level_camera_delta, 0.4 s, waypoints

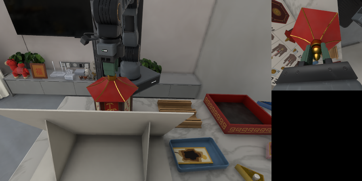R -81 229 473, 0 100 0, 18 0 98, 27. Base. Camera 462, 2 56 83, 100 -4 0

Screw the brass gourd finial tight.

R500499500500607500491 B501500500
